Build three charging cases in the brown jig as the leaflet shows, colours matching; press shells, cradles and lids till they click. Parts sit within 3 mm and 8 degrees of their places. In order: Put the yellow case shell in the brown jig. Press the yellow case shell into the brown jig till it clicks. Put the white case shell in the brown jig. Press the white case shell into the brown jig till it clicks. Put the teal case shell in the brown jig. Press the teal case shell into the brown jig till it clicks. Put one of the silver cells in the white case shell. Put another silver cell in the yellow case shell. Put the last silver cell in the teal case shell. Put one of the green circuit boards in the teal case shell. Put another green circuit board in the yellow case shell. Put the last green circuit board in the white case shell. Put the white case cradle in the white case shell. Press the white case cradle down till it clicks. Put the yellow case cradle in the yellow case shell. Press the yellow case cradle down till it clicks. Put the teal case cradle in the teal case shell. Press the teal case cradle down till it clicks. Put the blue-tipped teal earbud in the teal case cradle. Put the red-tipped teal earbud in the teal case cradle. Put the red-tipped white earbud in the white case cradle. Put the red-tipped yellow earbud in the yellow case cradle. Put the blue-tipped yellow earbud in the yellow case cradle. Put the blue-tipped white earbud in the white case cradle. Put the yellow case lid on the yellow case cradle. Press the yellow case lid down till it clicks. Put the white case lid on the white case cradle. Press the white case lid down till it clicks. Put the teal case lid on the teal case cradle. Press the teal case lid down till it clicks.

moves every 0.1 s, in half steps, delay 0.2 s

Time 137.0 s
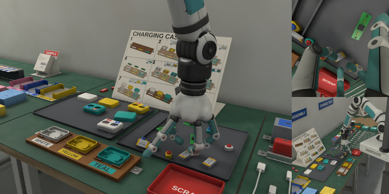C520 R529584388500600500572500431031t500477632i609465633m514519632r486519633l387463629e488433359

R497518497
R500518497
R500516497
R500508497
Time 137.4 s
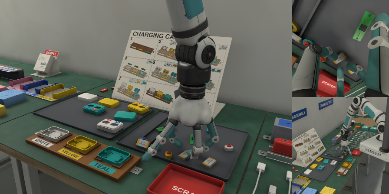C520 R529588388500600500572500431031t500477632i609465633m514519632r486519633l387463629e489436360

R498502499
hold
Rt500504500m498498500r502497500
Rt500505500m497496500r503496500
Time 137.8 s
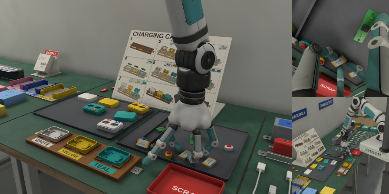C520 R529590388500600500572500431031t500477632i609465633m514519632r486519633l387463629e489437361

Rt500505500r503496500
Rt500504500m497496500r503496500
Rt500504500m497496500r503496500
Rt500504500m497496500r503496500
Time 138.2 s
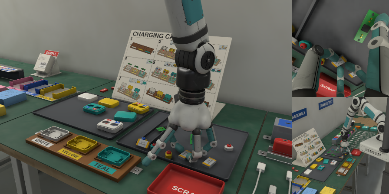C520 R529590388500600500572500431020t500482632i609465633m511515632r490515633l387463629e489437361

Rt500501498i504499497m500499498r501498498
Rt500502497i501500499m500499498l503501502
Ri499500500r499498497l504502504
Ri497501502m501499499l504502504
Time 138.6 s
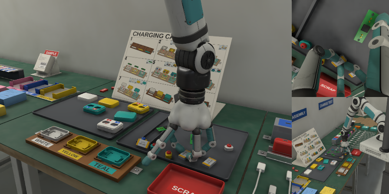C520 R529590388500600500572500431019t500482633i610464632m510514632r491514633l388464630e489437361

Ri495502504r499498499l506502505
Ri495501504l503501502
hold
R500488497t500502499i497501502l502500501
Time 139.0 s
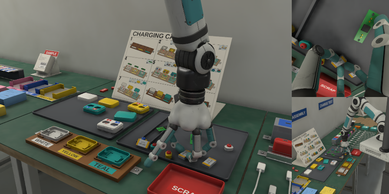C520 R529590388500600500572500431019t500482632i605466636m510515632r491514632l394466636e489437361

R500468497i499501501m501499500l503501502
R493458499500498500500
R482464503500490500500i501500499r499498500l500500501
R461474508502478501500i501499499l499500499
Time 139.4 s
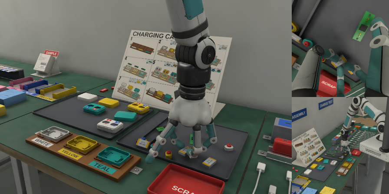C520 R528584388500600500573500431019t500482633i603467637m511515632r490514632l397466637e487433359

R434480515502464501500i502499499
R413486517500452500500i502499499l499500499
R404492522500444500500i501500499
R399496521502442501500i503499497
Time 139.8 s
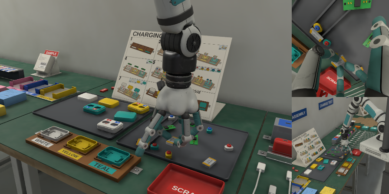C520 R516580391500600500588500452020t500482633i606466635m511515632r489514633l396466636e480426362

R398498520502442501500
R399498521502442501500
R398498523502442501500l499499500
R398498523502444501500
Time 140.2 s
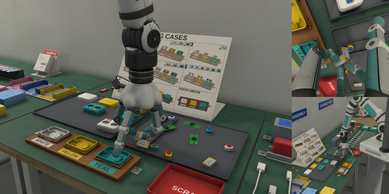C520 R494580396500600501600500494020t500482633i604466637m511515632r489514633l395466635e469422368

R399498521502444501500
R398498520502442501500l499500499
R398498520502442501500
R399498521502442501500
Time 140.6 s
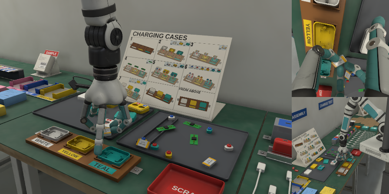C520 R471580402500600501593500537020t500482633i604466636m511515632r489514633l394465635e457420374

R398498523502442501500r501498499l501500500
R402502521502444501500
R409504519502448501500
R426508515502460501500
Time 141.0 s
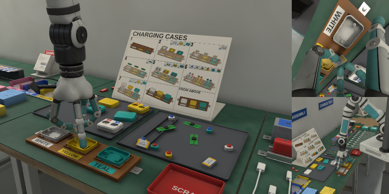C520 R449580407499600501569500573020t500482633i604466636m511514632r490514633l394466635e443420379

R451510511502472501500
R475508505500484503500
R492502501
R498498499502500501500
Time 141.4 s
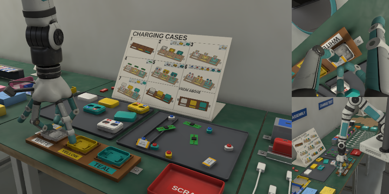C520 R438582410498600501550500587020t500482633i604466636m511514632r490514633l394465635e435421382

R500498497
hold
hold
R501504498
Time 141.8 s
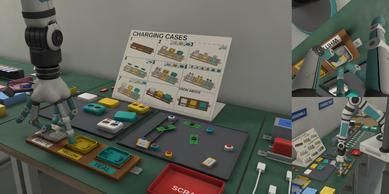C520 R437582410498600502550500587020t500482633i604466636m511514632r490514633l394465635e435421382

R501512498
R501516498
R501516498
R500512497
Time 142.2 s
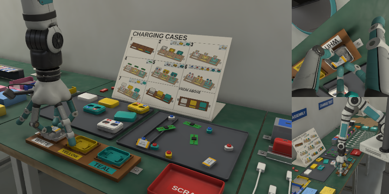C520 R438585410498600502550500587020t500482633i604466636m511514632r490514633l394465635e435423384

R498506499t500501499i504499497m500500501r501499499l501500501
Ri501500499m500500501r500499500l500501501
Rt500499500i499500500m500500499r500501500l501501501
Ri499500501m501501499l500501500
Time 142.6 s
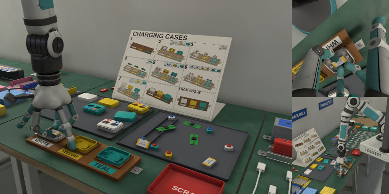C520 R437587410498600502550500586020t500482633i606466635m511515633r490514633l393464634e435425385

Rt500498500i497501502r499501500l501501501
Rm501502500r499502500l501501500
Rt500498500i498501502l501501501
R500500497500500500500r498503500
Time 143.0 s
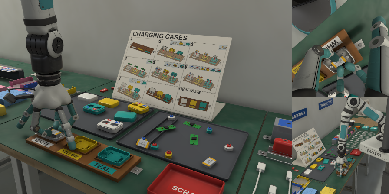C520 R437587410498600502550500586022t500481632i602467638m512516632r489514633l393464634e435425385

Rt500498501r498503501l502502501
Ri502499499l502502502
hold
R501496498r499502502
